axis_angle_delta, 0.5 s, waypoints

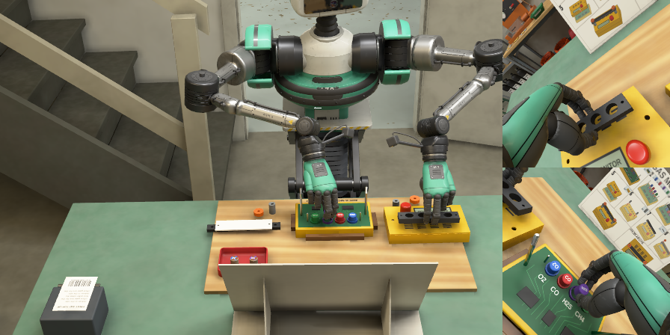R 565 -16 76, 1 2 -100, 97 26 1, 12, tips 15 33 124, 24 60 126, 7 60 126, -10 42 56, -22 42 51. L 593 237 78, 0 0 -100, -100 -2 0, 24, tips 15 -26 124, 24 -65 125, 6 -65 125, -10 -43 56, -22 -42 51. Base. Camera 2077 -64 1151, -85 -8 -53, -6 100 -6

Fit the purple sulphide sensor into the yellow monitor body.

right position: -0.1 -0.1 -0.7; rotation: -0.04 0.09 -0.99 0.4; gripper: 0.0; thumb: 0.1 1.6 -0.5; index: -0.2 -0.8 -0.2; middle: 0.0 -0.7 -0.3; ring: 0.0 0.0 0.0; little: 0.0 0.0 0.0
left position: 0.0 0.0 0.0; gripper: 0.9; thumb: 0.1 -1.3 -0.3; index: -0.2 0.7 -0.1; middle: 0.0 0.6 -0.2; ring: 0.0 0.1 0.0; little: 0.1 0.1 0.0
base: 0.0 0.0 0.0
